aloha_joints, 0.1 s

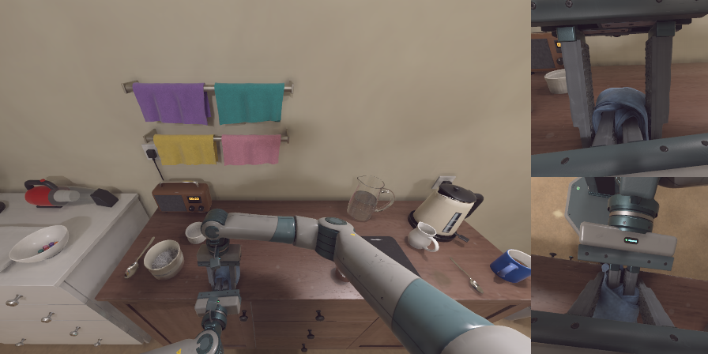R joints 62 -2 -85 89 76 -96 -90, 424 144 141, -24 -1 -97, -1 100 -1, 55. L joints 12 36 -73 123 -56 -77 93, 504 146 139, 98 1 -21, 3 -99 11, 8. Torso joints 751. Base. Head 0 35. Camera 143 2 802, 82 0 -58, 0 -100 0
[0.212, 0.633, -1.281, 2.143, -0.978, -1.339, 1.616, 0.07, 1.082, -0.039, -1.477, 1.560, 1.323, -1.679, -1.570, 0.43, 0.751, 0.000, 0.000, 0.000, 0.000, 0.610]

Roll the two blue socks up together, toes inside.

[0.200, 0.635, -1.284, 2.158, -0.990, -1.347, 1.611, 0.07, 1.082, -0.039, -1.476, 1.558, 1.322, -1.678, -1.572, 0.43, 0.751, 0.000, 0.000, 0.000, -0.002, 0.610]
